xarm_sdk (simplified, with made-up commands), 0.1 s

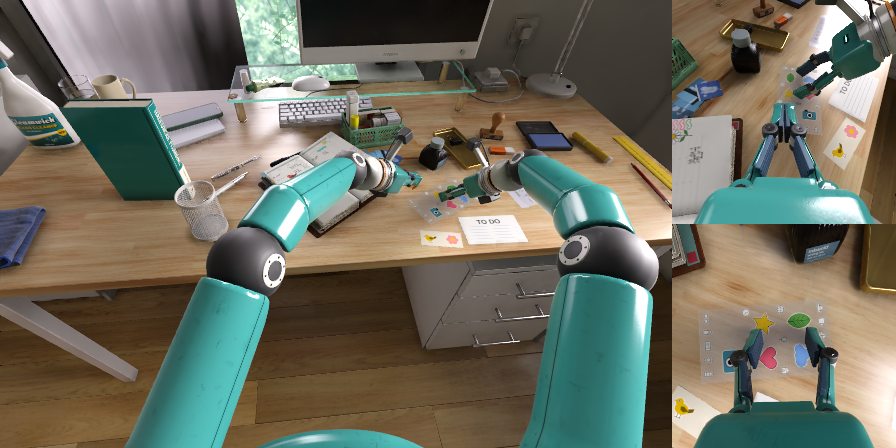R 737 -337 18, 55 26 -80, 42 -91 0, 55. L 707 -210 94, 46 -73 -51, -84 -54 1, 0. Camera 138 -2 603, 65 -2 -76, -4 -100 0
right.set_servo_cartesian([737.0, -336.6, 17.8, -180.0, -37.3, 25.1])
right.set_gripper_position(491)
left.set_servo_cartesian([707.0, -210.3, 94.4, 178.5, -59.0, -56.2])
left.set_gripper_position(1)

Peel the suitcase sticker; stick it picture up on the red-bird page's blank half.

right.set_servo_cartesian([731.2, -348.4, 13.3, -180.0, -36.1, 18.6])
right.set_gripper_position(489)
left.set_servo_cartesian([703.6, -184.1, 105.8, 173.6, -58.9, -51.0])
left.set_gripper_position(8)
